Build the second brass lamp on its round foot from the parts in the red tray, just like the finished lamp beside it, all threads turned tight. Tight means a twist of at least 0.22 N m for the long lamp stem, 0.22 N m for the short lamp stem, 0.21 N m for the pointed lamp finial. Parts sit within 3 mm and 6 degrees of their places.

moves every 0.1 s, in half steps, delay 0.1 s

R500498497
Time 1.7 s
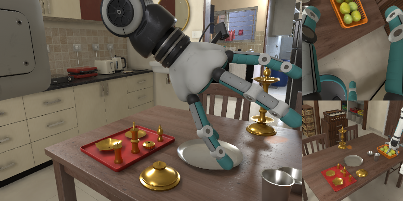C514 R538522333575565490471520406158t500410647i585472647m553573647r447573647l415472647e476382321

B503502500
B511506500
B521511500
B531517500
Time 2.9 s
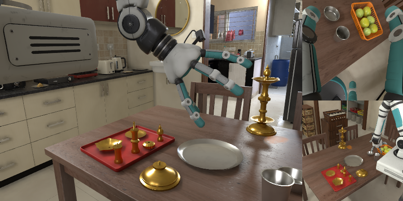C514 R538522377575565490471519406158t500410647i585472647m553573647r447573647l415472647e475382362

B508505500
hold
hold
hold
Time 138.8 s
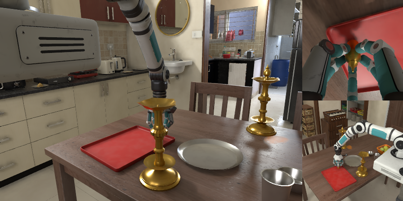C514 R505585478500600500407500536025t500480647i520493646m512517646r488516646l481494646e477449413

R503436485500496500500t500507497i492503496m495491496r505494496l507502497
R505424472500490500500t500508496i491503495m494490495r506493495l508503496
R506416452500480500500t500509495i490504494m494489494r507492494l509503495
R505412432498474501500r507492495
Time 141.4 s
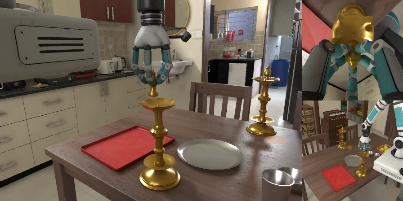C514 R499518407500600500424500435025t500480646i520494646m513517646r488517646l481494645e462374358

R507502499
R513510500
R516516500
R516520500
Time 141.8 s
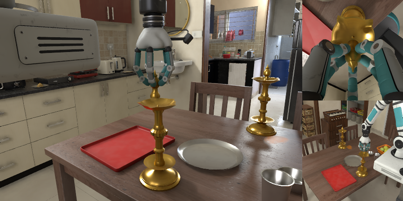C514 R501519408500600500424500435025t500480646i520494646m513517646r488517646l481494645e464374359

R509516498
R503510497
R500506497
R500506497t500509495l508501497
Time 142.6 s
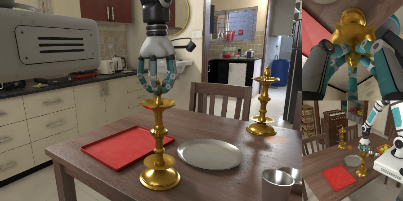C514 R503525408500600500424500435025t500480646i520494646m512517646r488516646l481493646e468377363

R500504497
R500506497
hold
R502498499
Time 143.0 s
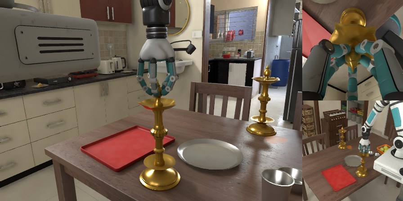C514 R502526408500600500424500435025t500480646i520494646m512517646r488517646l481493646e468378364

hold
hold
R502498499500544500500
R502498499500588500500
R500498497500602500500
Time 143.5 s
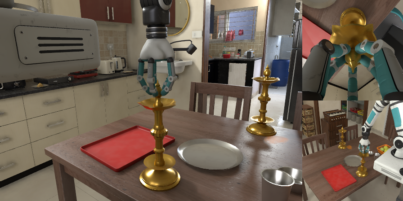C514 R502526408500600500411500454025t500480646i520494646m512517646r488517646l481494646e468378364

R500498497500602500500
R500498497500602500500
R500498497500604500500
R500498497500604500500
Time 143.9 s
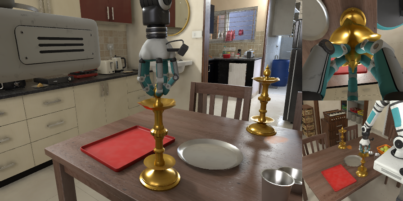C514 R502526408500600500405500530025t500480646i520494646m513517646r488517646l481494646e468378364

R500498497500602500500
R500498497500602500500
R500498497501604502500
R500498497501604502500
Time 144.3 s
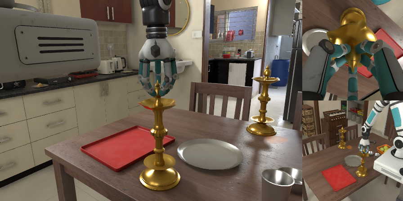C514 R503526408500600500454500589025t500480646i520494646m513517646r488517646l481494646e468378364

R500498497500602500500
R500498497500602500500
R499498498500604500500
R499498498500604500500
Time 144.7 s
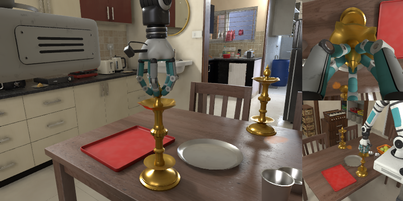C514 R502526407500600500530500595025t500480646i520494646m513517646r488517646l481494646e468378364

R499498498501602502500
R499498498501602502500
R499498498500604500500
R499498498500604500500i491505495m492489494l508502496
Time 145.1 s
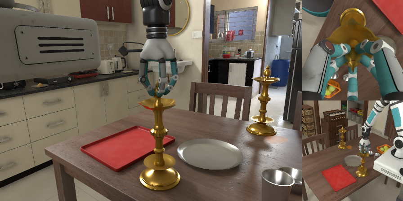C514 R502526407500600500589500546025t500480646i520494646m512517646r488517646l481494646e469378364

R499498498502602499500
R499498498502602499500
R499498498500604500500
R500498500500604500500
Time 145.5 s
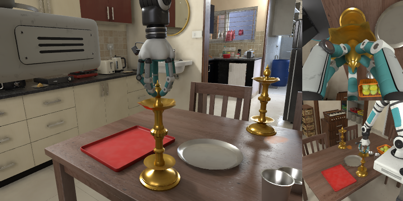C514 R502526408500600500596500470025t500480646i520494646m512517646r488517646l481494646e468378364

R500498500500602500500
R500498500500602500500
R502498499502604499500
R502498499502604499500
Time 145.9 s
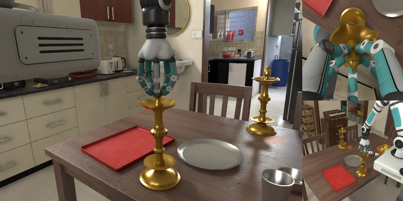C514 R502526408500600499547500412025t500480646i520494646m512517646r488517646l481494646e468378364

R502498499500602500500
R502498499500602500500
R502498499502596499500
R500498497502560499500
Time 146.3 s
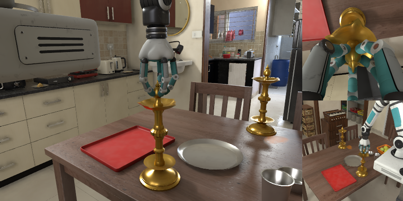C514 R502526408500600500471500404025t500480646i520494646m512517646r488517646l481494646e469378364

R500498497500520500500
hold
R500498497500500500500
Rt500507497i493502497m495491495r505494497l506502497
Rt500502499i498501499m498497498r502498499l502501499
R500500497500498500500t500499500i501500500m500501500r500501500l499500500
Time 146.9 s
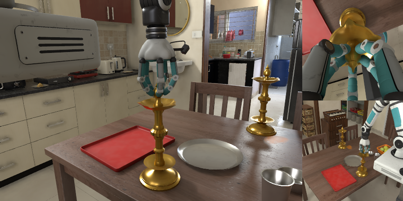C514 R502526408500600500455500411025t500480646i520494646m512517646r488517646l481494646e468378364

R500500497500496500500
R500500497500486500500t500499500i501500500m501500500r500501500
R500500497500452500500t500499500m501500500r499501500l499500500
R500498497500416500500t500497500i502499500m502502500r499502500l498499500
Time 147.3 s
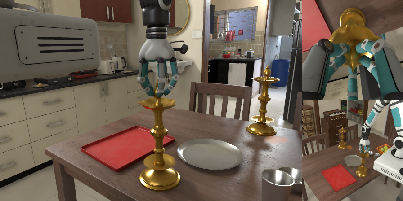C514 R502526408500600500464500407029t500478646i522494646m513519647r487518646l479493646e469378364

R500498497500398500500l497499500
R500498497501396502500t500499500l498499500
R499498496501396502500t500499500
R500498497500396500500t500499500r499500500l499500500
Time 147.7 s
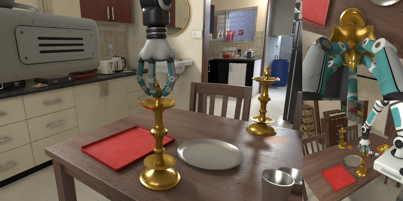C514 R502526408500600500538500407033t500476646i523493646m515521647r486520646l477493646e469378364

R500498497500396500500i501499500l499500500
R500500497500396500500t500499500r499501500
R500500497500396500500
R500498497500396500500
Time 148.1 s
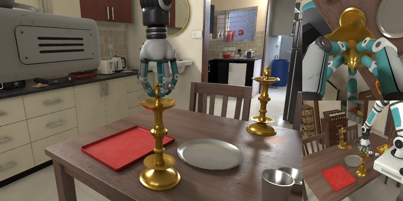C514 R502526408500600500593500462034t500475646i524492646m515521647r485520646l476492646e469378364

R500498497500396500500
R500498497500396500500
R500498497500396500500
R500498497500398500500
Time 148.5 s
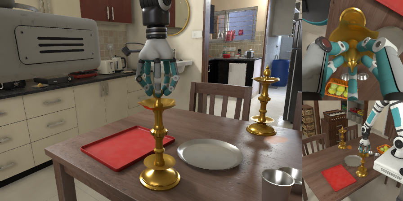C514 R502526408500600500592500540035t500475646i524492646m515521647r485521646l476492646e469378364

R500498497500398500500
R500498497500396500500
R500498497500396500500
R499500498500396500500
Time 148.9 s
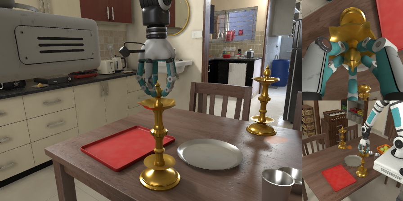C514 R502526408500600500537500593035t500475646i524492646m515521647r485521646l476492646e468378364

R499500498500396500500
R500498497500396500500
R500498497500396500500
R500498497500396500500
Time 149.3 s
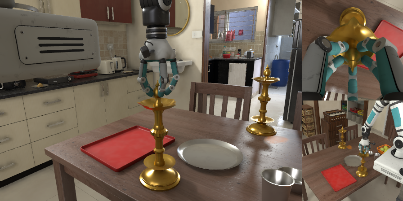C514 R502526408500600500459500591035t500475646i524492646m515521647r485521646l476492646e469378364

R500498497500396500500
R500498497500396500500
R500498497500396500500
R500498497500396500500
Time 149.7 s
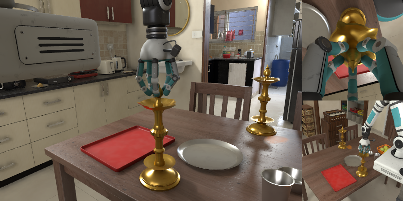C514 R502526408500600500406500535035t500475646i524492646m515521647r485521646l476492646e469378364

R500498497500396500500
R500500497500396500500
R499500498502396499500
R499498498502424499500
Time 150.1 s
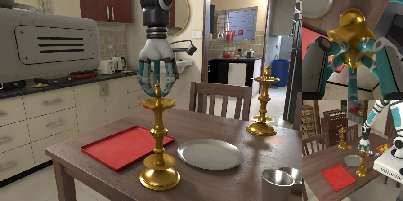C514 R502526408500600500409500458035t500475646i524492646m515521647r485521646l476492646e469378364

R499498496500466500500
hold
hold
Ri501500500m500499500
R500498497500502500500t500503500i498501500m498497500r502497500l503501500
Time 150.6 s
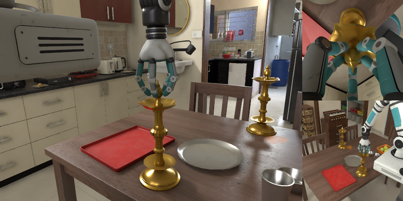C514 R502526408500600500423500437035t500475646i524492646m515521647r485521646l476492646e469378364

R500498497500504500500t500507500i494502500m496494500r504494500l507502500
R500498497500504500500t500510500i491503500m494492500r506492500l510503500
R500498497500512500500t500511500i489503500m494491500r507491500l511503500
R500498497500548500500t500501499i499500499m498497498r501498498l503501498
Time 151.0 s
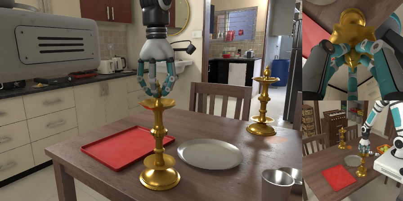C514 R502526408500600500421500439026t500479648i521494647m513517648r488517648l480494648e469378364

R500500497500586500500t500504496i495502496m495493494r504494495l507502495
R500502497500602500500t500508493i490503492m491489490r507490491l512503491
R500500497500604500500i489504493
R500498497502604499500r506490494
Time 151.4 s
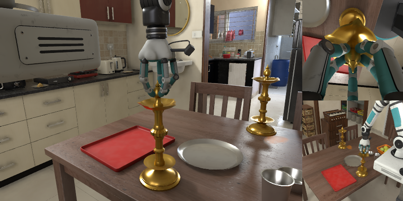C514 R502526408500600499400500498025t500479646i520493646m512517647r488517646l481494647e469378364

R500496497502604499500i490504495m492490494
R500496497500604500500
R500496497501604502500r506491495
R500496497500604500500
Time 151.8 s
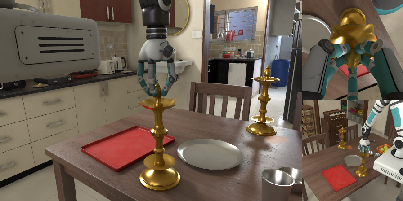C514 R502527408500600500428500569025t500479646i520494646m512517647r488517646l481494646e469378364

R500496497500604500500
R500498497500604500500
R500498497500604500500
R500496497500604500500
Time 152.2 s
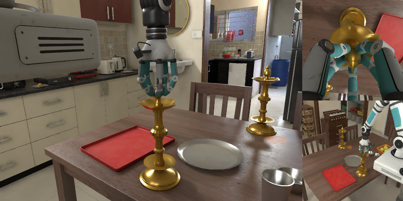C514 R502527408500600500499500600025t500480646i520494646m512517647r488517646l481494646e469378364

R500496497500604500500
R500498497500604500500
R500498497500604500500
R500496497500604500500
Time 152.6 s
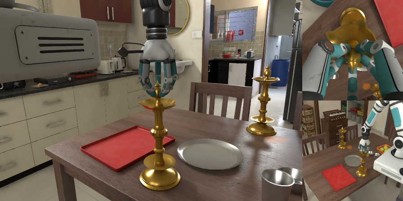C514 R502527407500600500570500571025t500480646i520494646m512517647r488517646l481494646e469378364

R500496497500604500500
R500498497502604499500
R500498497502604499500
R500496497500604500500
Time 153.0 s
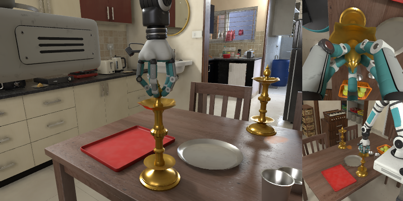C514 R502527407500600500600500500025t500480646i520494646m512517647r488517646l481494646e469378364

R500496497500604500500
R500498497500602500500
R500496497501604502500
R500496497500604500500
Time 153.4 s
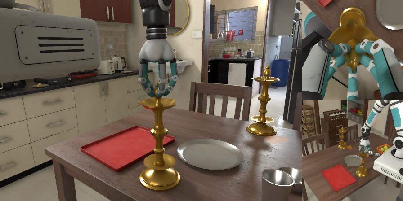C514 R502527408500600500571500429025t500479646i520494646m512517647r488517646l481494646e469378364

R500498497500604500500
R500496497500604500500
R500496497500604500500
R500498497500602500500
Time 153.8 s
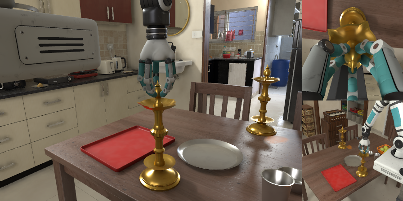C514 R502527408500600500499500400025t500479646i520494646m512517647r488517646l481494646e469378364

R500496497500576500500
R500496497500534500500
hold
hold
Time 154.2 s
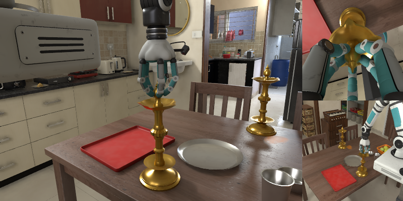C514 R502527408500600500456500410025t500479646i520494646m512517647r488517646l481494646e469378364

R500498497500500500500
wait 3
Rt500507497i493503496m493492495r505493496l509503495
R500496497500498500500t500502499i497501499m497497499r502497499l504501499
R500496497500496500500t500499500i501500500m501500500r500501500l499500500
R500498497502488499500m501500500
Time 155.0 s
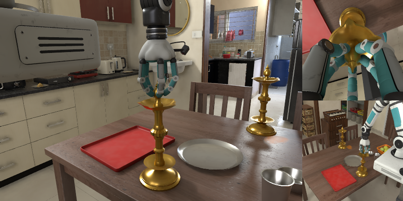C514 R502527408500600500457500410026t500479646i520494646m512517647r487517647l480493647e469378364

R500498497502452499500t500499500i501500500m501501500r500501500
R500498497500416500500r500501500l499500500
R500498497500400500500t500498500i502499500m501502500r498502500l498499500
R500498497500396500500m501502499l498499499
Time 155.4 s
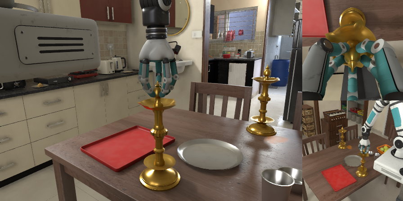C514 R502527408500600500500500400029t500477647i522494646m513518647r487518647l478493647e469378364

R500498497500396500500
R500498497500396500500t500499500m501502500l498500500
R500500497500396500500t500499500i501499500r500501500
R500500497500396500500m501501500r500501500
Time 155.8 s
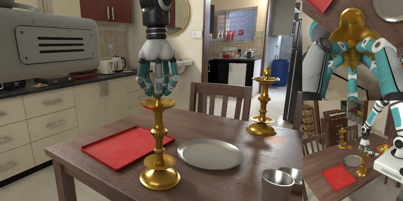C514 R502526407500600500571500430033t500475646i523493646m514520646r485520647l477492646e469378364

R499498498500398500500t500499500
R499498498500398500500
R500498497500396500500
R500498497500396500500
